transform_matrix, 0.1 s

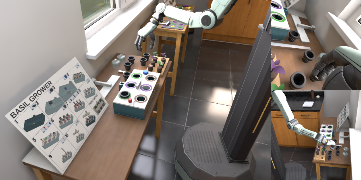R 542 -279 109, 0 1 -100, 89 46 0, 61, tips 20 16 149, 31 96 150, 8 96 150, -13 49 80. Base. Camera 539 1018 730, 5 -80 -60, -100 -5 -1
matrix: -0.464 0.886 0.002 0.542 0.886 0.464 0.007 -0.279 0.005 0.005 -1.000 0.109; gripper: 0.061; thumb: 0.020 0.016 0.149; index: 0.031 0.096 0.150; middle: 0.008 0.096 0.150; ring: -0.013 0.049 0.080
base: 0.000 0.000 0.000

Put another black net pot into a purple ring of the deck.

matrix: -0.425 0.905 0.002 0.536 0.905 0.425 -0.002 -0.307 -0.002 0.001 -1.000 0.090; thumb: 0.020 0.015 0.149; index: 0.031 0.097 0.150; middle: 0.008 0.097 0.150; ring: -0.013 0.048 0.080
